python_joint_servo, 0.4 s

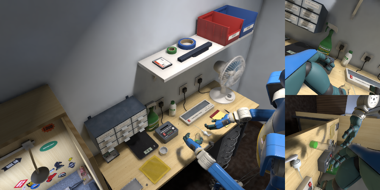R joints -28 29 -22 137 2 -38 -49, 402 -180 884, 73 -32 -60, 42 91 3, 50, tips 15 14 124, 21 79 125, 4 79 125. L joints -6 13 -24 112 46 -38 36, 463 -26 896, 3 -91 -42, -100 -3 0, 64, tips 15 -8 124, 21 -86 126, 4 -87 125. Torso joints 668. Base. Camera 316 782 1975, 39 -64 -66, -89 -45 -9
right.servo_j([-0.487, 0.504, -0.386, 2.396, 0.036, -0.664, -0.863])
right.gripper.move(0.050)
right.move_thumb(0.015, 0.014, 0.124)
right.move_index(0.021, 0.079, 0.125)
right.move_middle(0.004, 0.079, 0.125)
left.servo_j([-0.111, 0.223, -0.412, 1.957, 0.807, -0.668, 0.623])
left.gripper.move(0.064)
left.move_thumb(0.015, -0.008, 0.124)
left.move_index(0.021, -0.086, 0.126)
left.move_middle(0.004, -0.087, 0.125)
torso.move(0.668)
base.move(0.000, 0.000, 0.000)

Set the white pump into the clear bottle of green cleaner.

right.servo_j([-0.523, 0.449, -0.379, 2.401, -0.022, -0.663, -0.907])
right.move_thumb(0.015, 0.015, 0.124)
right.move_index(0.021, 0.080, 0.125)
right.move_middle(0.004, 0.080, 0.125)
left.servo_j([-0.111, 0.223, -0.412, 1.958, 0.806, -0.668, 0.623])
